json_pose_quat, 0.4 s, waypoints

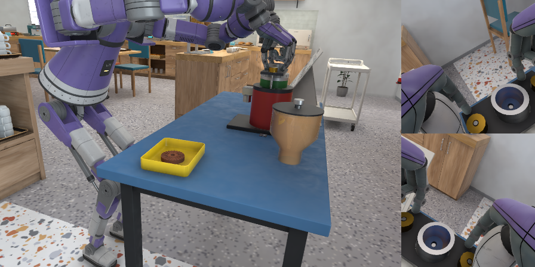R 681 45 959, -4 20 -98, 98 18 0, 20, tips 15 22 124, 15 70 125, 7 43 74, -10 40 66. L 676 157 959, -1 -21 -98, -100 6 0, 21, tips 16 -21 124, 15 -70 125, 7 -44 74, -10 -40 66. Base. Camera 844 -873 1057, -38 86 -34, 91 42 4
{"right": {"position": [0.681, 0.045, 0.959], "rotation": [0.081, -0.636, -0.765, -0.065], "gripper": 0.020, "thumb": [0.015, 0.022, 0.124], "index": [0.015, 0.070, 0.125], "middle": [0.007, 0.043, 0.074], "ring": [-0.010, 0.040, 0.066]}, "left": {"position": [0.676, 0.157, 0.959], "rotation": [0.076, 0.680, -0.726, 0.072], "gripper": 0.021, "thumb": [0.016, -0.021, 0.124], "index": [0.015, -0.070, 0.125], "middle": [0.007, -0.044, 0.074], "ring": [-0.010, -0.040, 0.066]}, "base": [0.000, 0.000, 0.000]}

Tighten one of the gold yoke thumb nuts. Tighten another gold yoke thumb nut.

{"right": {"position": [0.676, 0.036, 0.958], "rotation": [0.080, -0.638, -0.763, -0.067], "gripper": 0.017, "thumb": [0.016, 0.024, 0.124], "index": [0.015, 0.070, 0.126], "middle": [0.007, 0.043, 0.073], "ring": [-0.010, 0.040, 0.065]}, "left": {"position": [0.669, 0.150, 0.958], "rotation": [0.074, 0.680, -0.727, 0.067], "gripper": 0.017, "thumb": [0.015, -0.024, 0.124], "middle": [0.006, -0.044, 0.073]}}
